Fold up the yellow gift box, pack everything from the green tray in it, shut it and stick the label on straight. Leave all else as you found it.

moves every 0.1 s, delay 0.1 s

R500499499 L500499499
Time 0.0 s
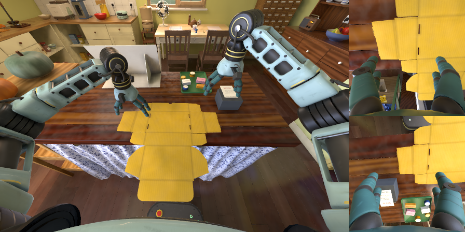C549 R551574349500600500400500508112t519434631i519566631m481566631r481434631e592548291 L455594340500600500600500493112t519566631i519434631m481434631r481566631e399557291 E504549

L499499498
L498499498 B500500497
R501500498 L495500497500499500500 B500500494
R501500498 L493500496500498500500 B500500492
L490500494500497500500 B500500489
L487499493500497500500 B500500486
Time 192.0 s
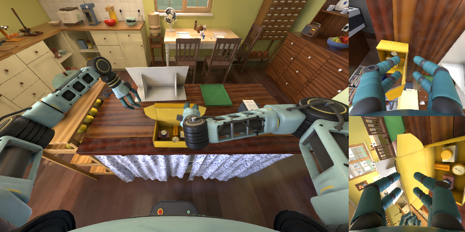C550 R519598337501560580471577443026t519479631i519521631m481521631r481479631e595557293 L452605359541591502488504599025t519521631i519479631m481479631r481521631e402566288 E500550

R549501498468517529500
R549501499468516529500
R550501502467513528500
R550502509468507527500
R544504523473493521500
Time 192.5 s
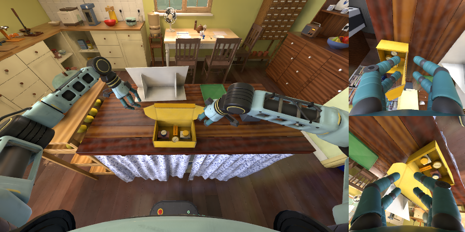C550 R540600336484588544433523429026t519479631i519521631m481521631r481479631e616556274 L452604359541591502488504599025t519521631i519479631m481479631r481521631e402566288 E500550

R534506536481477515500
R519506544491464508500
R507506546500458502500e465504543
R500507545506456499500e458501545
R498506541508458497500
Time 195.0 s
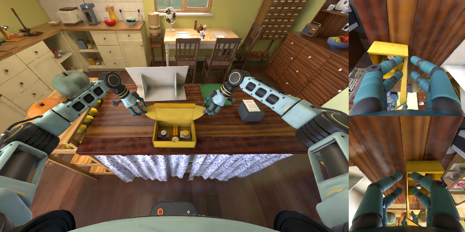C550 R547617359460591503496502400014t519485631i519515631m481516631r481483631e601563287 L458617358540591506487499599013t519514631i519485631m481484631r481516631e402572286 E500550

Rt500506500i500494500m500495500r500505500 Lt500494500i500505500m500505500r500495500
Rt500506500i500494500m500495500r500505500 Lt500494500i500505500m500505500r500495500
Rt500506500i500494500m500495500r500505500 Li500505500m500505500r500495500
Rm500495500r500505500 Li500505500m500505500r500495500
Rm500495500r500506500 L500500499i500503500m500503500r500499500
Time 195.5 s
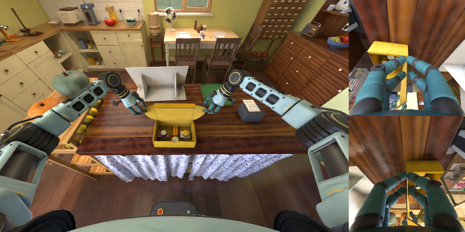C550 R547617359460591503496502400000t519493632i519507632m481509631r481490631e601563287 L458617358540591506487499599000t519505632i519491631m481491631r481509631e402572286 E500550

R500501498t500504498i500493497m500495498r500505498 L500501499t499495497i500505497m500505497r500495497
R500503498500501500500r500505497 L500503498500499500500i500505497m500505497r500495497
R499503494500507500500 L501503494500493500500
R499502490500514500500t500504498i500494497 L502502490500487500500t500496499
R498502486500520500500m500496498 L503501487500482500500
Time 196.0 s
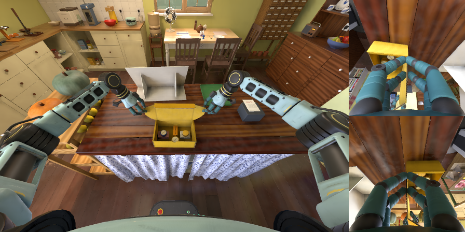C550 R547617359459591504494502400000t519494632i519506632m481507631r481492631e602564287 L458618358540591507485499599000t518504631i519492631m481493631r481508631e401572285 E500550

R497501484500522501500 L504501486501480500500
R496501484500522501500e516496486 L505501486501480499500t500497499i500505498
R495501484500521501500t500503498 L506501487500480499500t500497498
R493501485500521501500i500495497 L507500487500480499500
R492500485500521501500 L508500487500480499500i500504498
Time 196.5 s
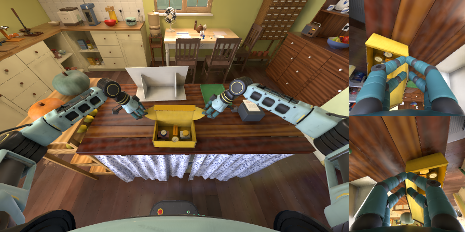C550 R546617354462591517463502407000t519494631i519507632m481507631r481491631e609563280 L459618353537591520457498590000t518504631i519492631m481493630r481509631e395573279 E500550

R491500485500521501500 L509500487500480499500t500498499
R491500486501522501500 L510500487501480499500
R490500486501522501500t500503499 L510500488501480499500t500498499
R490500487501522501500 L510500488501480499500m500503499
R489500488501521501500t500502499i500496498 L511500489501480499500
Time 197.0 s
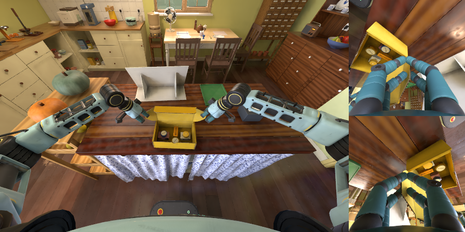C550 R543618348469590530435503424000t519494631i519507631m481506630r481489632e613562276 L462618349530590531432498573000t519504631i519492631m481494630r481510631e393574276 E500550

R488501489501521501500 L512500489501480499500e505502504
R487501489501521501500 L513500490501480499500
R486501489501521501500 L513500491501481499500
R486501490501522501500 L513501491501481499500
R485501491501522501500 L513501492501480499500
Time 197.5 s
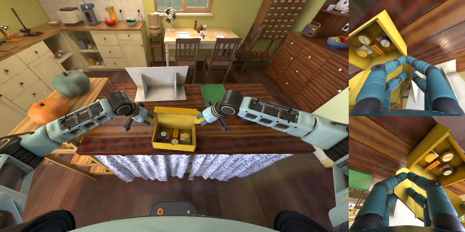C550 R539618344479589540414503450000t519494631i519507631m481505630r481487632e612564277 L466619345520590540413498549000t519504631i519492631m481494630r481511632e394576277 E500550

R484501492501521501500 L513501493502480499500
R484501493501521501500 L513501494502480499500
R484502494501521501500e482505516 L514501495502480498500
R484502495502522502500 L514501495502480498500i500503498
R484502497502522502500 L514501496502480498500
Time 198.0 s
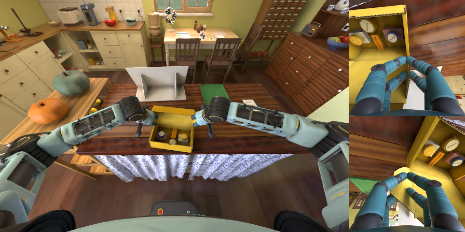C550 R533618341492588546402502480000t519494631i519507631m481505630r481486633e606567282 L471619343508588546402499520000t519504631i519492631m481495630r481511631e400580281 E500550

R484502497502522502500 L513501496502480498500
R484502498501521502500 L513501497502480498500t500498499
R485502498501520501500 L513501497502482499500
R489501499501514501500 L509501498501487499500
R493501499
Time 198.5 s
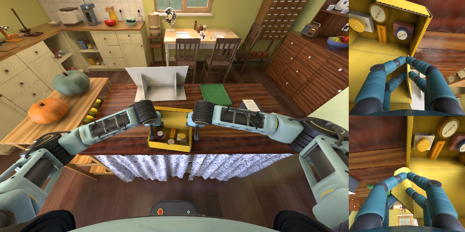C550 R527619340505587549401498513000t519494631i519507631m481505630r481486633e597570289 L477620342496587549400501490000t519504631i519491630m481494630r481510631e409584285 E500550

L502500498
hold
Ri500497498
Rt500502498
Rt500501499m500499500r500509497
R499500500t500497500i500501500m500502501r500506498
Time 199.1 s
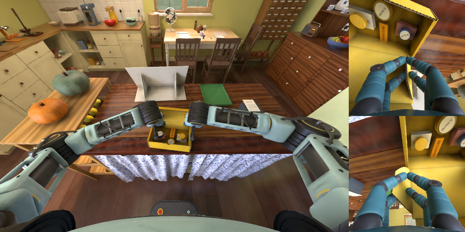C550 R526619340508587549402498519000t519494630i519507630m481505630r481487632e594571290 L478620341494587549401502484000t519504631i519491630m481494630r481510631e412585286 E500550

Rt500493500i500506500m500506501r500502498
Rt500492501i500508501m500508502r500501499
Rm500507501
Rm500504500r500503498
R502499498500498499500t500499500i500501500
R506499495500493498500t500501500r500505498
